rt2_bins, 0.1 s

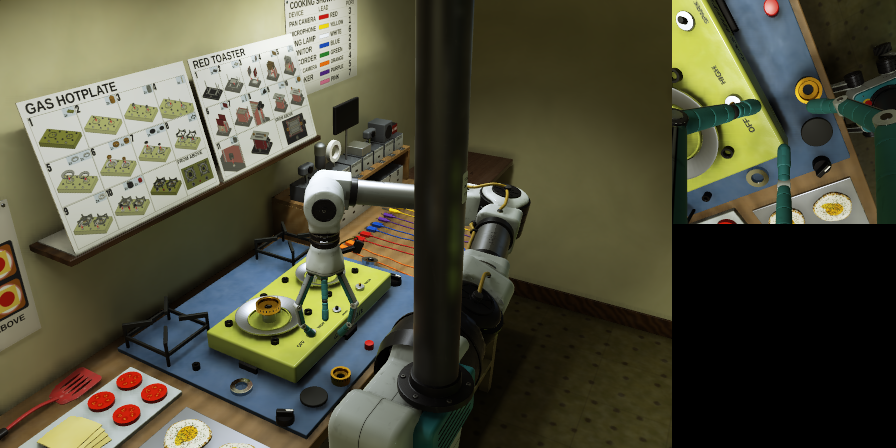R 379 -373 136, 1 0 -100, -57 82 -1, 56, tips 0 -34 199, 29 17 200, -30 17 200. Base. Camera -215 536 914, 47 -76 -44, -85 -52 -1

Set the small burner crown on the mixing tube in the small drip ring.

0 123 129 114 128 128 128 173 128 128 128 128 128 128 128 128 128 128 128 128
